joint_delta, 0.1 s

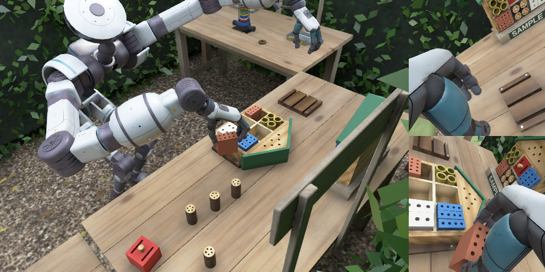R joints 131 46 -75 92 89 -71 6, 853 -156 177, 0 0 -100, 76 65 0, 67, tips 21 14 153, 30 101 155, 6 102 155. L joints 154 51 -106 62 107 -65 -9, 941 471 244, 0 0 -100, -95 30 0, 51, tips 21 -23 153, 30 -94 155, 6 -94 154. Torso joints 248. Camera 1230 -882 940, -40 62 -68, 87 49 -7

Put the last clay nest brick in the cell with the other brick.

R493448507475518500455485t501525497i500484498m500490498 L497501500501500502500500t500500500i500500500m500500500 T502
